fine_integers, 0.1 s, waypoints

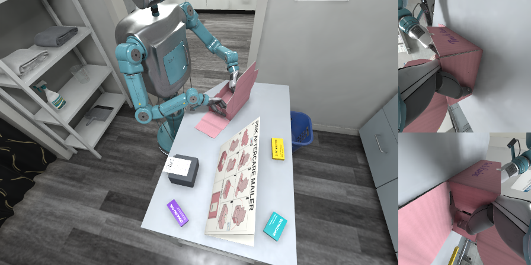R 504 -95 26, 81 -16 -57, 14 99 -8, 0, tips 15 37 123, 20 50 124, 5 47 124. L 521 111 24, 74 5 -67, 7 99 16, 11, tips 15 -41 124, 21 -68 124, 4 -66 125. Base. Camera 786 -758 833, -35 48 -81, 86 50 -8
50387,-9501,2577,1070,21780,-1699,0,1488,3721,12273,2032,5029,12393,456,4731,12357,52136,11108,2442,1614,23015,1475,1103,1499,-4069,12421,2054,-6778,12440,411,-6566,12469,0,0,0

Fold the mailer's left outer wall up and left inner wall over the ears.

50239,-9415,2013,960,22000,-1743,0,1965,6744,10784,1924,3029,11291,506,3769,11781,52122,10838,2154,1868,23275,593,13,1948,-7377,10723,2054,-5204,11938,411,-5753,12115,-54,32,0
